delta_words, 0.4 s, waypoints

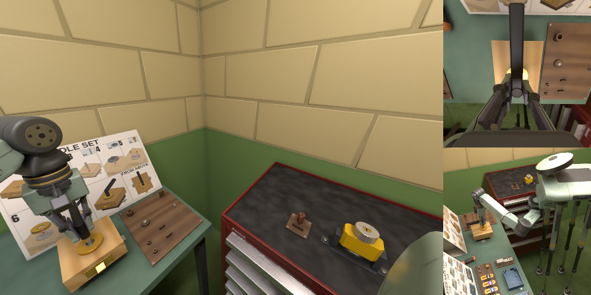R -352 338 250, 0 100 0, 64 0 76, 18. Base. Camera 475, 0 42 91, 100 0 0

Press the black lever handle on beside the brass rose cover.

R down 4 tipaway 0 close 18 B500500500
